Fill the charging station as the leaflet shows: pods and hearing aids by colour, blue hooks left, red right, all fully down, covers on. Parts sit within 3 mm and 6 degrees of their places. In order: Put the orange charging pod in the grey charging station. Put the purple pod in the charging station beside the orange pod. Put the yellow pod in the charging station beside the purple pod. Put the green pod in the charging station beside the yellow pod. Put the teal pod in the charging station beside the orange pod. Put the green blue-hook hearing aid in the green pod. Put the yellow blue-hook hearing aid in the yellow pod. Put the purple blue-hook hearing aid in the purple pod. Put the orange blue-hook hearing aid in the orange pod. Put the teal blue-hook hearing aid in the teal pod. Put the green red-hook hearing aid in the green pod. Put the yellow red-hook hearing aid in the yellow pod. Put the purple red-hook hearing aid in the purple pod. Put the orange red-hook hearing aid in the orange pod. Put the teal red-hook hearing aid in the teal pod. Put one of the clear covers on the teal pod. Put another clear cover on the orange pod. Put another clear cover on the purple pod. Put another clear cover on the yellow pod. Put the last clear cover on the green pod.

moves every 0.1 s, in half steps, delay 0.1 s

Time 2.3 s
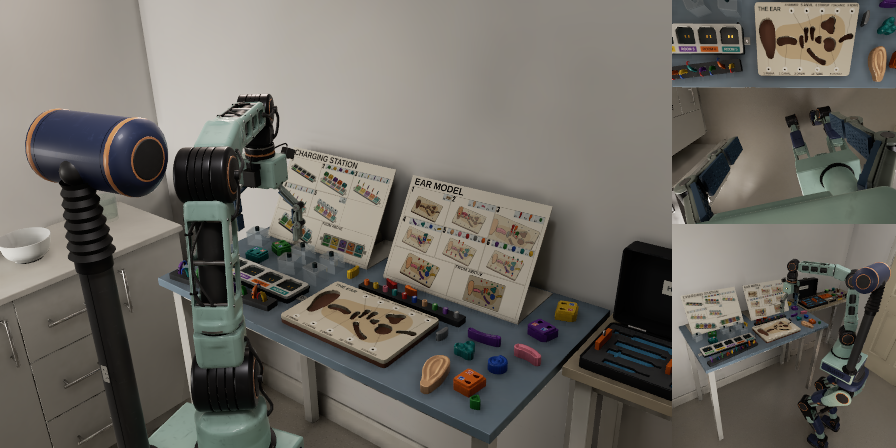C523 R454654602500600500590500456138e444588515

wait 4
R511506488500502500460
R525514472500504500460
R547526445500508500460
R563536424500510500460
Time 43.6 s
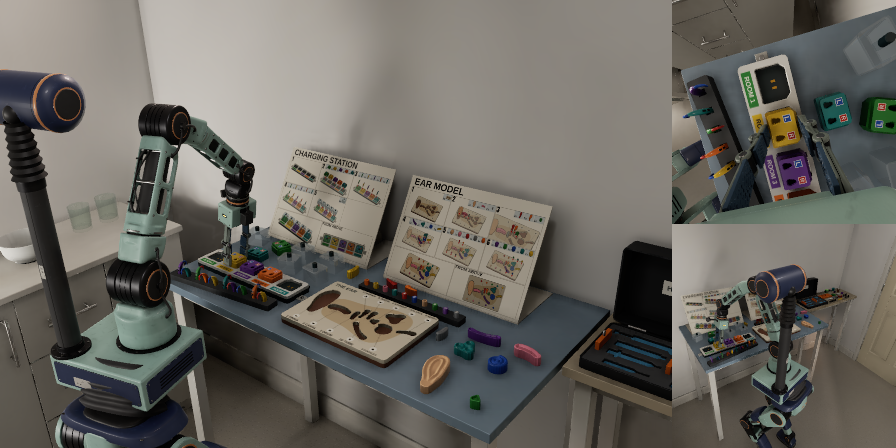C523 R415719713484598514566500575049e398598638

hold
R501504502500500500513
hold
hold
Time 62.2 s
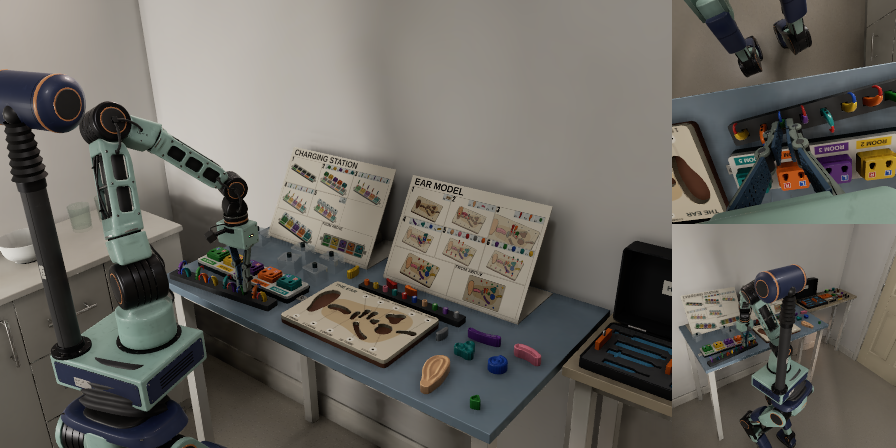C523 R426719668500600500419500558009e365596635

hold
R500490500
R500474500
R497452505500490500500
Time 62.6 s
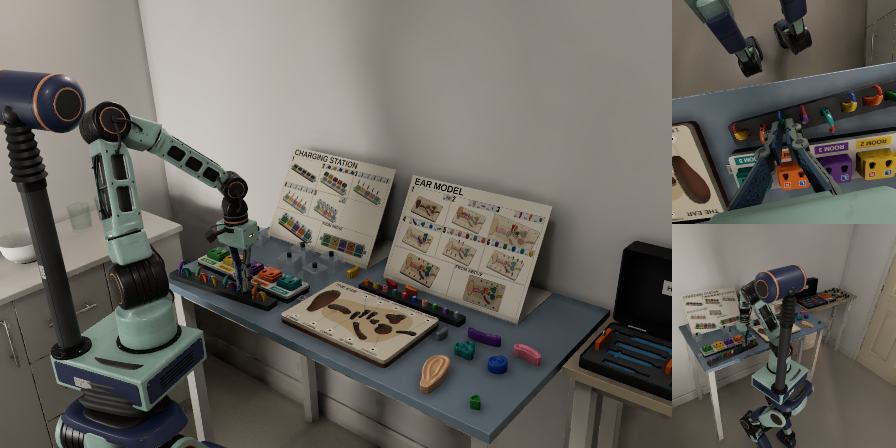C523 R426718668500600500419500558008e365595632

R492428517500476500500
R481432535498450501500
R470462554498418501500
R465488568500398500500
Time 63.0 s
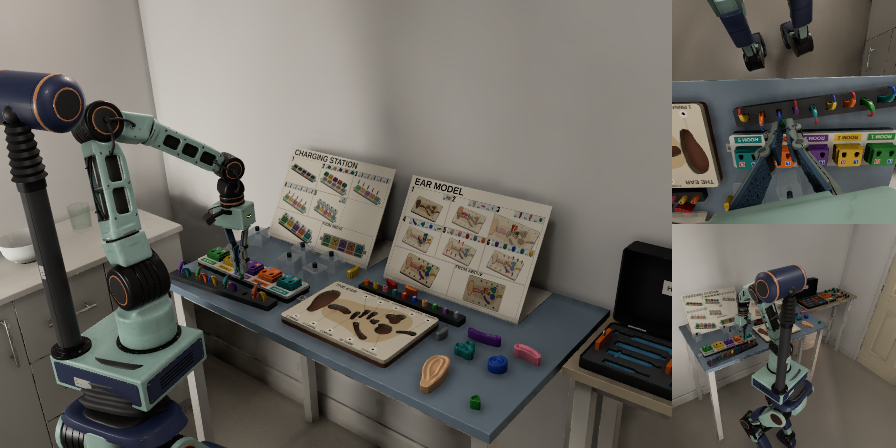C523 R424705672500600500409500541008e365592624

R463496573501392502500
R463498573502390501500
R461500574502390501500
R460500572502390499500
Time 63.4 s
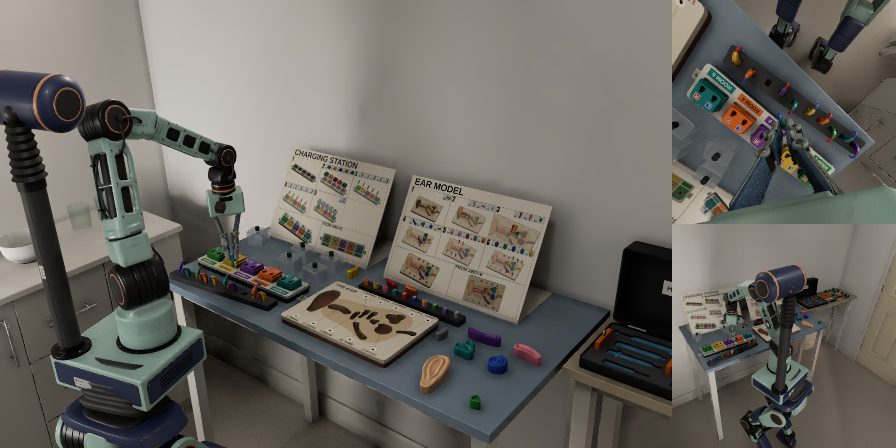C523 R416704687500600499407500463008e369592627

R462500571502392499500
R462500571502392501500
R462500571501392502500
R462500571501392502500
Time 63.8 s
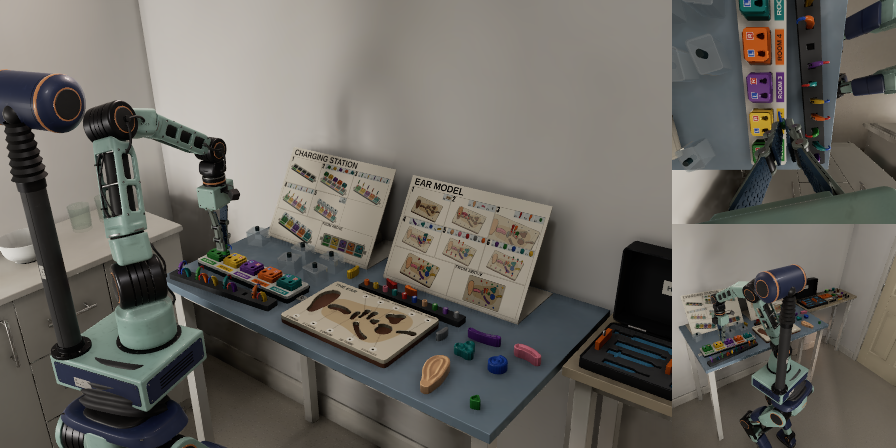C523 R407704705500600500474500403008e369596637

R463500573502390501500
R465504566502398501500e499520540
R469508559502410499500
R476514546502430499500
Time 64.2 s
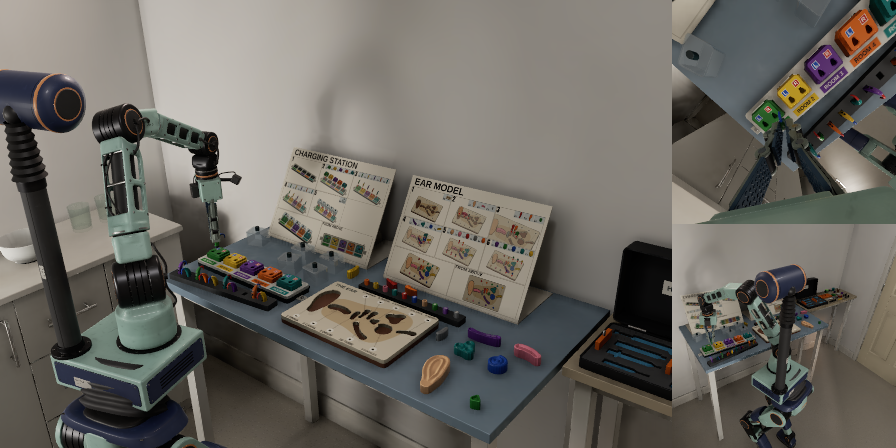C523 R400704718500600500543500410008e370600644

R484518532502452499500
R492516517502474501500
R495512505500490500500
R498506501500498500500
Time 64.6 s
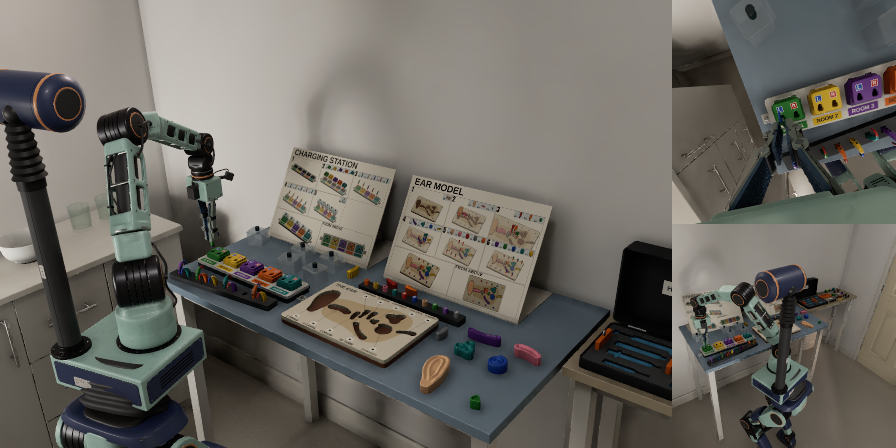C523 R396707726500600500574500433008e370603649

hold
R500500500
hold
hold
hold
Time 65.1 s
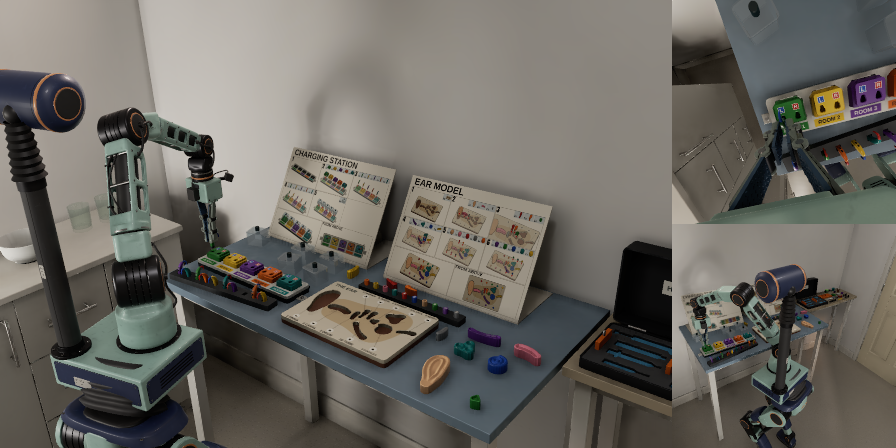C523 R396708726500600500574500433008e370603650

R502510499
R502518501501500502500
R501522502
R500520500
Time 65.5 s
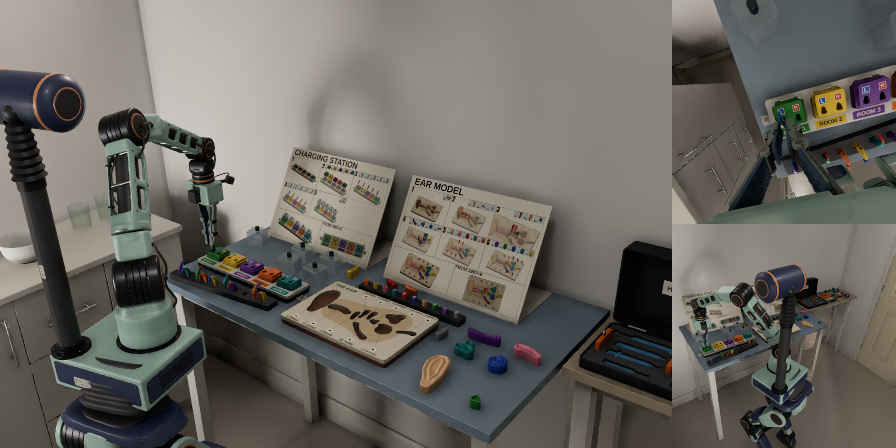C523 R396711726499600500574501433008e370604650

R500516500
R500512500
R500506500
R500504500
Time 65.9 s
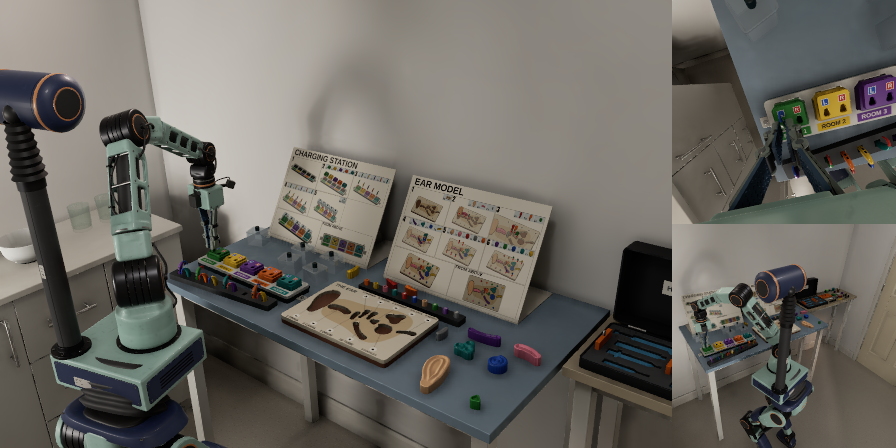C523 R396713726499600500574501433008e370605652

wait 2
R500504500498500501510
hold
R500504500500500500500
hold
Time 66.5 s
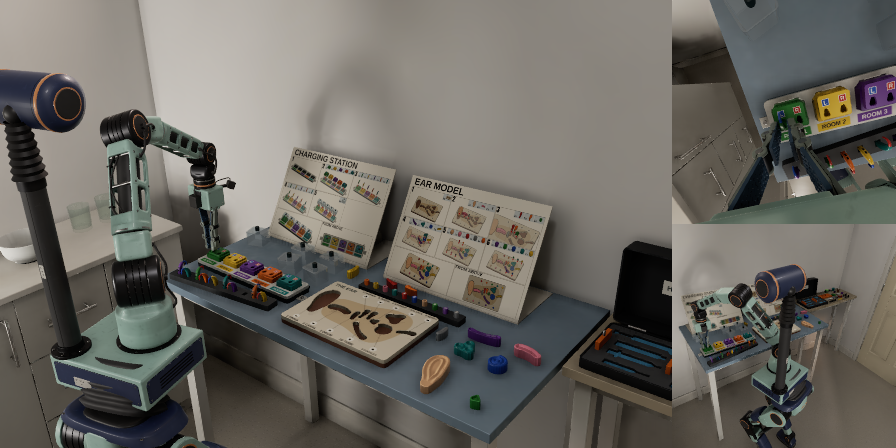C523 R396714726499600500574501433018e371605652

R500490500
R500474500
R502452491500482500500
R504434478500452500500
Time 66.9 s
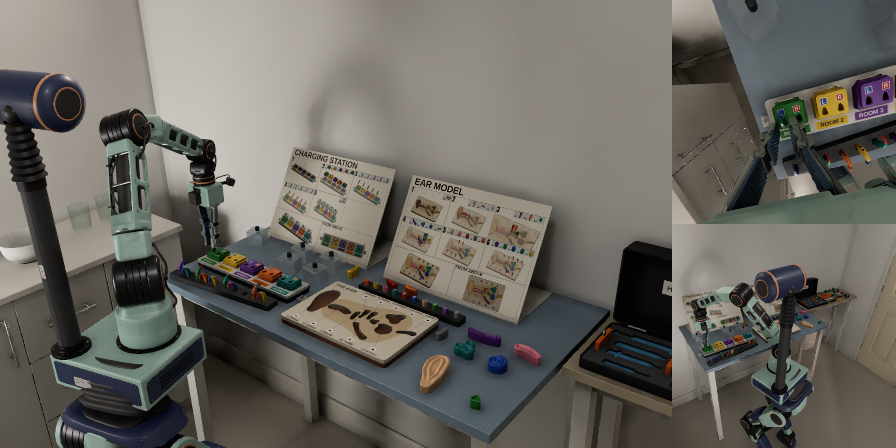C523 R396710726499600500576501434018e371604651

R508440464500424500500
R510470454500402500500
R508494450500390500500
R510500449500384500500
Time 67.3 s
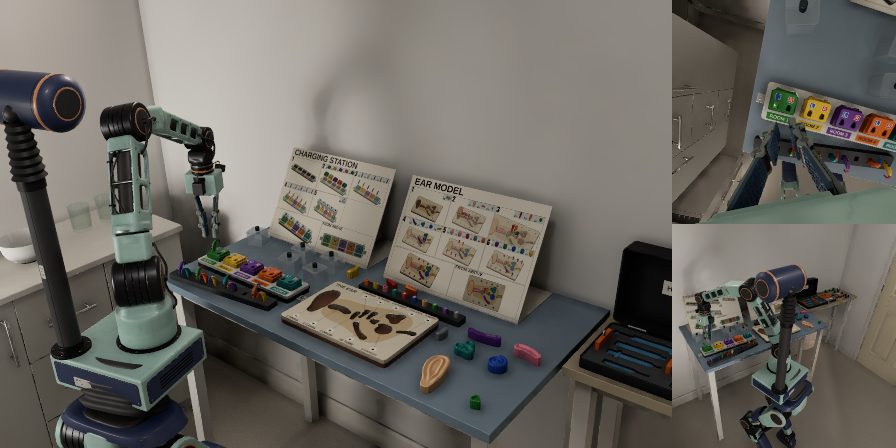C523 R398701718499600500600501491018e375598641

R510498449500386500500
R510500449500386500500
R510500449502386499500
R510500449499386498500
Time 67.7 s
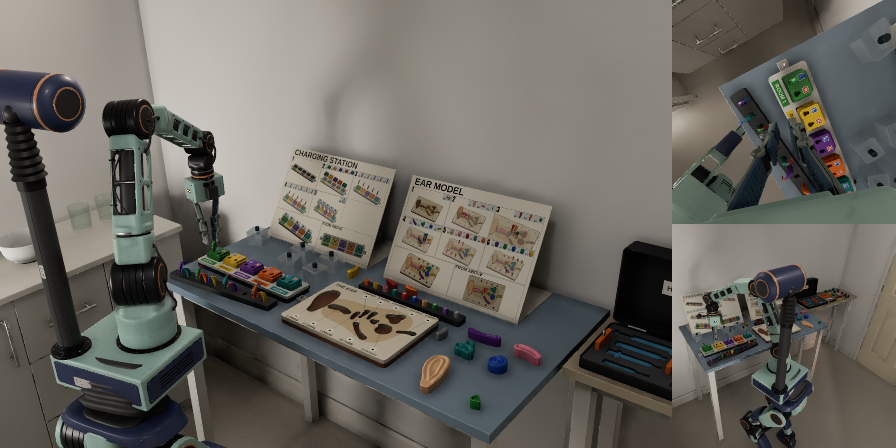C523 R400701707499600500572500570018e381593631

R510500449499386498500
R508500450500386500500
R510500447500384500500
R510500449499386498500
